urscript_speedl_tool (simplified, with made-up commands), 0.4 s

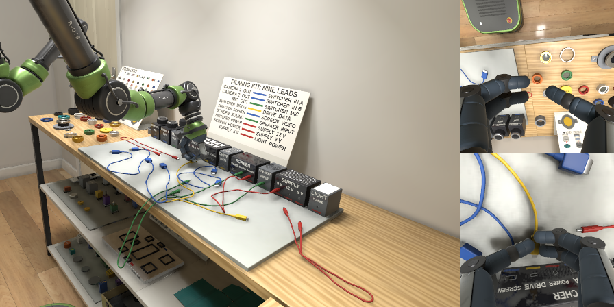R -109 416 1098, -10 99 11, -77 -15 62, 2, tips 0 -12 129, 12 5 129, -12 9 131. L -592 217 1283, 0 100 0, -55 0 83, 20, tips 0 19 130, 12 -18 131, -12 -18 131. Base. Camera 447, 2 33 95, 100 -7 0

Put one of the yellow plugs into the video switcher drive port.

right: speedl(in_tool([0.026, 0.003, 0.023, 0.23, 0.05, 0.00]), a=5)
right: rq_move(255)
right: set_thumb([0.000, 0.000, 0.000])
right: set_index([0.000, 0.000, 0.000])
right: set_middle([0.000, -0.003, -0.001])
left: speedl(in_tool([0.000, 0.001, 0.000, 0.00, 0.00, 0.00]), a=5)
left: rq_move(213)
left: set_thumb([0.000, 0.000, 0.000])
left: set_index([0.000, 0.000, 0.000])
left: set_middle([0.000, 0.000, 0.000])
set_base([0.000, 0.000, 0.000])
